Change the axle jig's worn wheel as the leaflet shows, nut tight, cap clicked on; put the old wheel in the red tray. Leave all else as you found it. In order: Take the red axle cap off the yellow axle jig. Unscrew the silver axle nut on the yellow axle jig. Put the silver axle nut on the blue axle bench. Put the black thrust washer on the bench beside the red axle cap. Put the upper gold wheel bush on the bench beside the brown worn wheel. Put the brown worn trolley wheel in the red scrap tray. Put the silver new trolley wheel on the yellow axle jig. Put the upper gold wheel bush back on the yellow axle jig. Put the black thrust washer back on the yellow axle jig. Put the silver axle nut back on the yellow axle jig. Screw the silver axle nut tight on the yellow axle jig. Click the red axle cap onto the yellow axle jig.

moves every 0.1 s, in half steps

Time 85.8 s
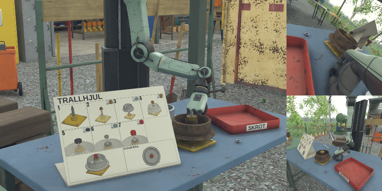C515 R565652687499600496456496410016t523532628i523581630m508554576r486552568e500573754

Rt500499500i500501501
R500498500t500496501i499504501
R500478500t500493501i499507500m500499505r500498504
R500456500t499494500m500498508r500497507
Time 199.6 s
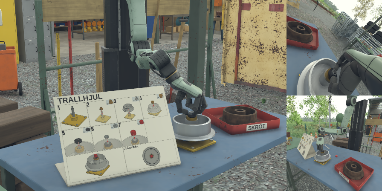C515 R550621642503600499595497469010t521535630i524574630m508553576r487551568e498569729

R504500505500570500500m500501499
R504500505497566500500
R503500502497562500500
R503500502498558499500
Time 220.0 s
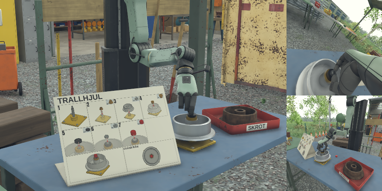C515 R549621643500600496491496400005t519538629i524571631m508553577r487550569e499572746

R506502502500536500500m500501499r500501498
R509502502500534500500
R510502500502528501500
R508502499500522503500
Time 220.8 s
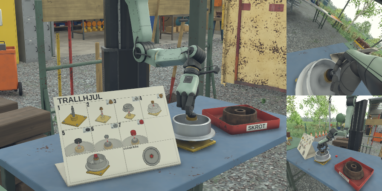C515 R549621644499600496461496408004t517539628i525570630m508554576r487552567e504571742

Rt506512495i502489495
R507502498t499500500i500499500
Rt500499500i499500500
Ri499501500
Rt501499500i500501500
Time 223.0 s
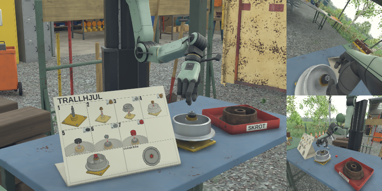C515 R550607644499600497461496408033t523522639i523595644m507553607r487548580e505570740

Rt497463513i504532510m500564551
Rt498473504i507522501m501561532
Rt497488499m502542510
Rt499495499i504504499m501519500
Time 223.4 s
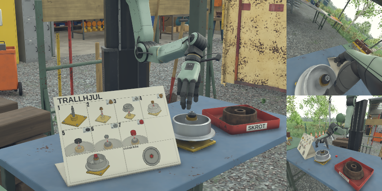C515 R550607644499600497461496408113t520489648i530624649m508619650r487548580e505570740

hold
hold
hold
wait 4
R499504522500504500500t500508501i500493501m500495500
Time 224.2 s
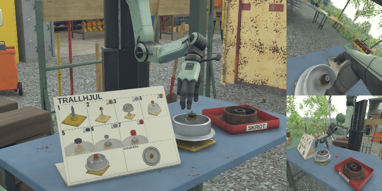C515 R550607644499600497461496408115t520487648i531625649m508626649r487548580e505570740

R497510548501508498500t500511501i500489501m500492500
R494516575501512498500t500513501i500488501m500489501
R494520595503518500500t499511500i500490500m500489500
R492522607503520500500t499511500i500490500m500489500
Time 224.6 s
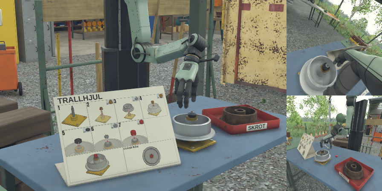C515 R549610659499600497452497412091t520502649i531611650m508614650r487548580e500572749

R493524610503520500500t500511500i500489500m500490500
R493526612504520498500t500511500i500489500m500490500
R492530607506520499500t500511500i500489500m500489500
R495546586506520499500t500509500i500490500m500489500
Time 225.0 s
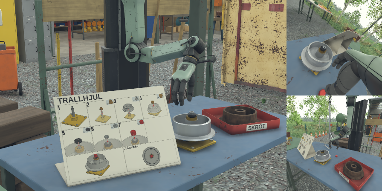C515 R547616683500600498439498421064t519515649i531597650m508600650r487548580e491573758

R497566560503520500500t500502500i500495500m500490500
R498584533503520500500t500502500i500496500m500495500
R500590510503520500500t500502500m500497500
R502572501503514500500t500504500
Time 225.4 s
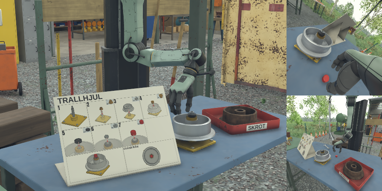C515 R546633692500600499428499431052t519520649i531590650m508591650r487548580e490573759

R500548500503506500500t500505499i500497499m500497499r500500499
R499524502t500501500i499500500m501499500r500500499
Ri500501500r499500500
R500500500500500500500r500500501
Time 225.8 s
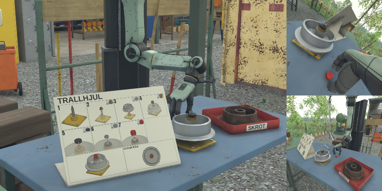C515 R546640692500600500426500433048t519523649i530589650m508590650r487548579e492573758

hold
R501502498
R494514495
R490526490
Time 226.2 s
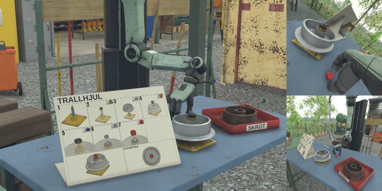C515 R546641692500600500426500433049t519522649i531590650m509590650r487548580e492573758

R493532492
R498530499
R500518500
hold
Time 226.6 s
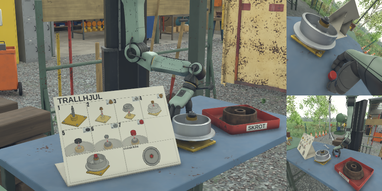C515 R545647691500600500426500433049t519522649i531590650m509590650r487548580e492573757

hold
hold
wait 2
R499500502t500504500i500497500m500497500
Rt500506500i500495500m500495500
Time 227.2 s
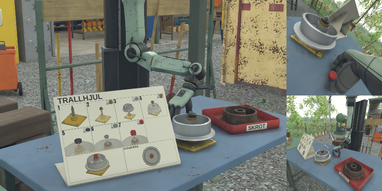C515 R545647691500600500426500433047t519523649i531589650m509589650r487548580e492573757

hold
Rt500505500i500495500m500495500
Rt500504500i500496500m500495500
Rt500504500i500496500m500495500
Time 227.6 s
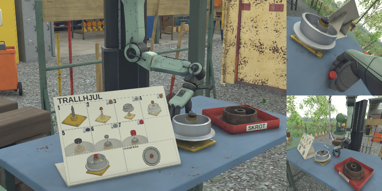C515 R545647691500600500426500433034t519530649i531583650m509582650r487548580e492573758

Rt500505500i500496500m500495500
Rt500505500i500496500m500495500
Rt500505500i500496500m500495500
Rt500500499i500495500m499500500
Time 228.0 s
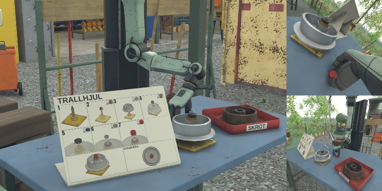C515 R545647691500600500426500433025t520534649i531578650m509577650r487548580e492573758

Ri500498500
Rt501516496i499494498m499493497r500500498
Rt503529491i498490496m500487495r500500496
R500496500t502521495i499492498m500491497
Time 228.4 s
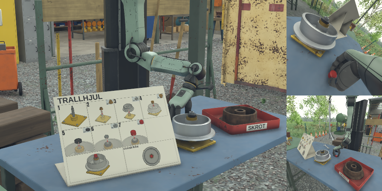C515 R545647691500600500426500433021t520536648i531577650m508576649r487549578e492573758

R500478500500498500500t502521494i498489497m500490497r500500496
R499456502t502524492i498487496m499488495r500500497
R500438500500496500500t503526491i498485495m499486494r500500497
R500428500500494500500t503530488i498484494m499485493r500500497
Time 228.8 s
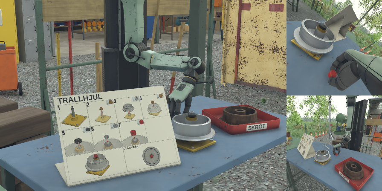C515 R545638691500600500427500432020t520537648i531577650m507575649r487549574e490573759

R501428496500492500500t504534487i497482494m500484493r500501497
R500430490500488500500t504537484i496481493m500482492r500501497
R501436478500480500500r500501497
R504446465500470500500r500501497
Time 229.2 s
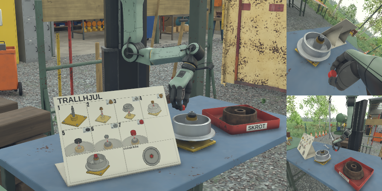C515 R545623688501600500435500424020t520538648i530577650m508575649r487550570e489573760

R506460445499456502500
R508470429499444502500i498480493r500502499
R509480422500440500500
R509484422498442499500
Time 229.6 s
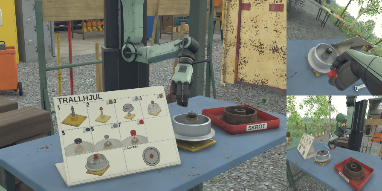C515 R547616674500600501469501405019t520538648i532577650m508575649r487552568e489573760

R509486424497444498500
R508488429497446498500
R509490432498448499500
R507488430497448500500
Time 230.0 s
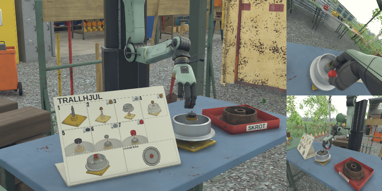C515 R549613658500600501510501401019t520538648i532577650m508575649r487552568e493573755

R507488430498448499500
R507490438498454499500
R506492452497466498500
R503496472498480499500
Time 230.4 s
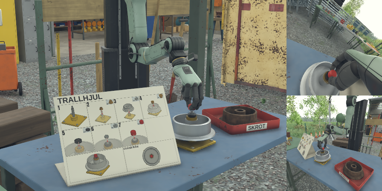C515 R551611645500600500543500410019t520538648i532577650m508575649r487552568e497572745

R500498490498492499500
hold
hold
hold
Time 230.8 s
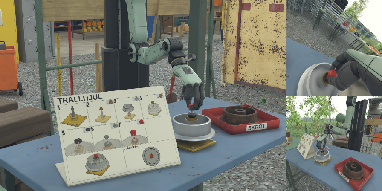C515 R551610644500600500546500411019t520538648i532577650m508575649r487552568e497572744

hold
hold
R502500501
hold
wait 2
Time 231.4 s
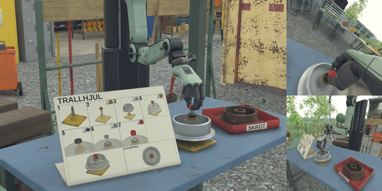C515 R551611644500600500546500411019t520538648i532577650m508575649r487552568e497572745

R497506500t504535485i496480493m499481491
R494512501
R496516502
R499516502
